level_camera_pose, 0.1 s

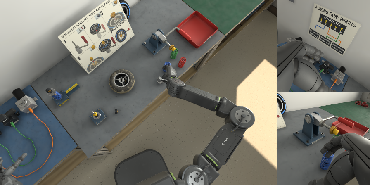R 122 966 408, -43 87 24, 42 -4 91, 56, tips 12 5 104, 20 74 105, 6 74 105, -8 34 55, -18 32 51. L -471 707 -26, -5 54 84, 99 -5 10, 81, tips 13 10 103, 18 -89 104, 3 -89 105, -11 -90 102, -24 -88 86. Base. Camera 1125, -1 96 29, 100 1 0
R531742352457587524542496591056t500500500i500500500m500500500r500500500l500500500 L382677243495554584599495510081t500500500i500500500m500500500r500500500l500500500 B500500500

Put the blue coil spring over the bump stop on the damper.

R545744361460585533559497580056 L382677243494554584599495510081
